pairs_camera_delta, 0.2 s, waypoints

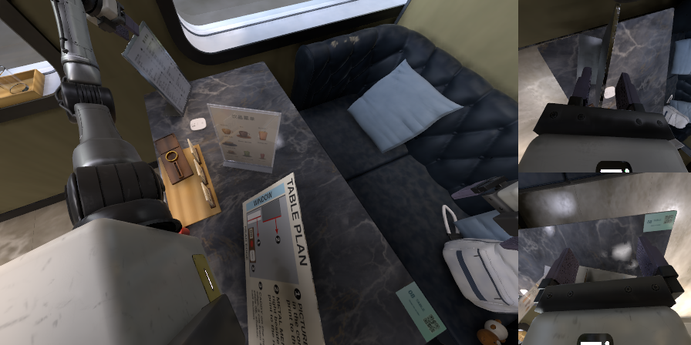R 439 82 328, 21 31 93, 45 81 -37, 94. L -465 -509 621, 30 -2 95, 95 -8 -30, 40. Base. Camera 1413, 0 -41 -91

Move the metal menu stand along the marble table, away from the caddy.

R: position x=+0 y=+0 z=+0 | L: position x=+7 y=+10 z=+20 rotation rx=+0.0 ry=+0.1 rz=+0.0 | base forward=+0 left=+0 turn_left=+0.0
